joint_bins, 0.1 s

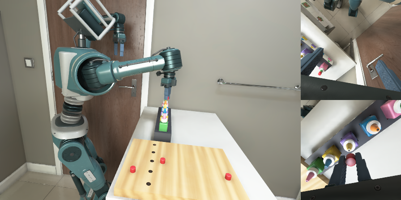R joints 108 31 -106 93 -75 84 -62, 486 -129 198, 0 -1 -100, 86 51 0, 20. L joints -17 140 65 115 149 -95 65, 266 147 427, 0 0 -100, 0 100 0, 110. Torso joints 441. Base. Camera -86 -946 479, 47 83 -29, 88 -47 7

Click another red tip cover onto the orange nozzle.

124 114 129 112 128 128 126 21 128 128 128 128 128 128 128 255 128 128 128 128
